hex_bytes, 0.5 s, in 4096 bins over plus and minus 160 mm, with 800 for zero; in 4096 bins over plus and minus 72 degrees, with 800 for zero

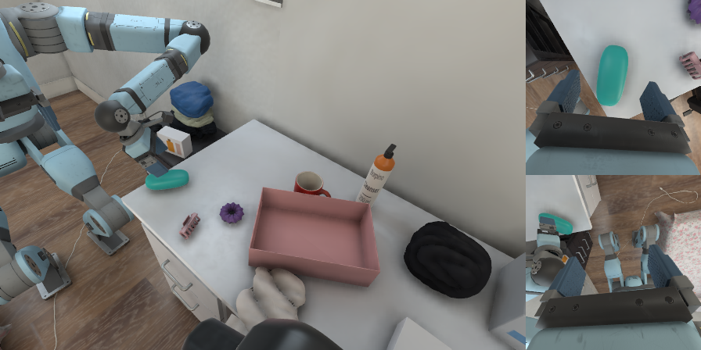R -412 307 386, 0 100 0, -65 0 -76, 94. L -268 539 584, 44 89 12, 25 0 -97, 90. Camera 644, 4 71 71, 100 -6 0

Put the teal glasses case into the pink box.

8018018008008008000006C7800A668008008000A9
